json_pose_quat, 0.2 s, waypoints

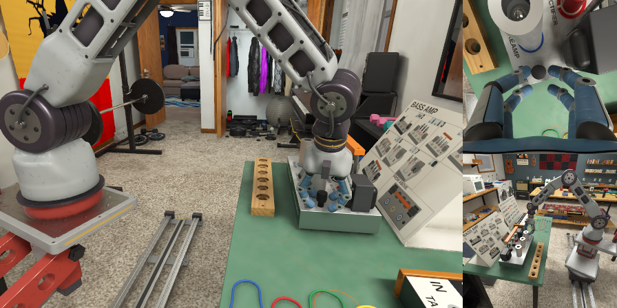R 555 -534 87, 29 3 -96, 13 -99 0, 26, tips 19 -21 147, 18 21 147, -18 21 146, -18 -21 147. Camera -29 -609 391, 83 44 -34, 47 -88 1
{"arm": {"position": [0.555, -0.534, 0.087], "rotation": [0.008, -0.987, -0.065, -0.147], "gripper": 0.026, "thumb": [0.019, -0.021, 0.147], "index": [0.018, 0.021, 0.147], "middle": [-0.018, 0.021, 0.146], "ring": [-0.018, -0.021, 0.147]}}

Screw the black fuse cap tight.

{"arm": {"position": [0.555, -0.534, 0.088], "rotation": [0.007, -0.987, -0.063, -0.148], "gripper": 0.017, "thumb": [0.019, -0.018, 0.147], "index": [0.018, 0.016, 0.147], "middle": [-0.018, 0.014, 0.147], "ring": [-0.018, -0.013, 0.147]}}
